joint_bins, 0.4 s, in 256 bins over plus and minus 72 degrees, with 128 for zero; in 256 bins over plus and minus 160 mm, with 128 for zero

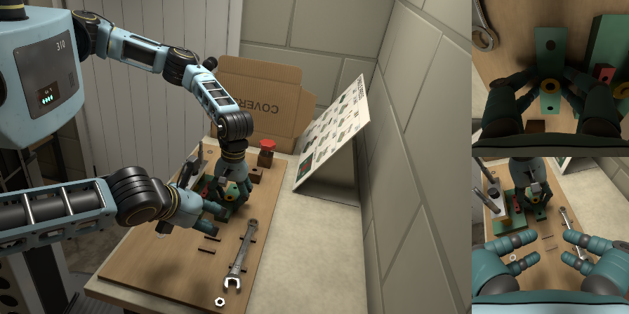R joints 68 74 -83 118 -78 33 -121, 482 -155 992, 37 68 -64, 88 -48 0, 30, tips 19 -23 109, 19 23 109, -19 23 109, -19 -23 109. L joints 75 12 -90 68 -103 81 -133, 521 25 880, 0 0 -100, -98 19 0, 30, tips 19 23 130, 19 -23 131, -19 -23 131, -19 23 131. Torso joints 738. Base. Camera 563 -669 1443, -4 85 -52, 99 9 7

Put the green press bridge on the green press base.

128 128 128 128 128 128 128 70 128 128 128 128 128 128 128 128 128 128 128 128 138 133 134 140 135 140 133 33 128 128 128 128 128 128 128 128 128 128 128 128 128 128 128 128
